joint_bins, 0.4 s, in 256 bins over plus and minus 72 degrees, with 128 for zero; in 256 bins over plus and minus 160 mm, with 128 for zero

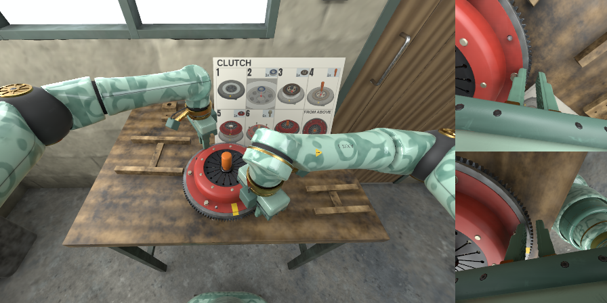R joints 80 27 -87 126 -146 117 117, 339 -70 80, -1 0 -100, -85 -52 1, 17. L joints 94 16 -96 74 117 -97 27, 559 75 80, 1 -1 -100, 86 50 1, 17. Torso joints 304. Base. Head 0 50. Camera 156 0 515, 64 0 -77, 0 -100 0

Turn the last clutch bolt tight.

128 122 127 129 126 131 134 40 127 121 129 117 129 127 124 40 128 128 128 128 128 128
